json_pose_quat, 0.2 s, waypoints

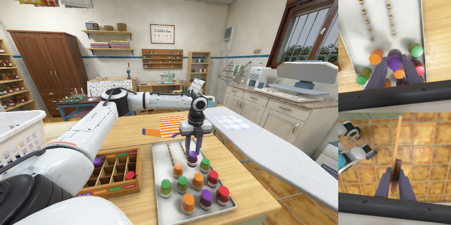R 339 -300 296, 0 -1 -100, 73 -69 0, 19. L 507 285 139, 1 0 -100, 82 -58 0, 38. Base. Head 46 25. Camera 135 66 542, 63 65 -42, 72 -70 0
{"right": {"position": [0.339, -0.300, 0.296], "rotation": [0.002, 0.918, 0.396, -0.001], "gripper": 0.019}, "left": {"position": [0.507, 0.285, 0.139], "rotation": [0.001, 0.888, 0.459, 0.003], "gripper": 0.038}, "base": [0.000, 0.000, 0.000], "head": [0.798, 0.429]}

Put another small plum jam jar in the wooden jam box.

{"right": {"rotation": [0.003, 0.918, 0.396, -0.001], "gripper": 0.000}, "left": {"position": [0.483, 0.300, 0.176], "rotation": [0.002, 0.908, 0.420, 0.002], "gripper": 0.029}, "head": [0.795, 0.430]}
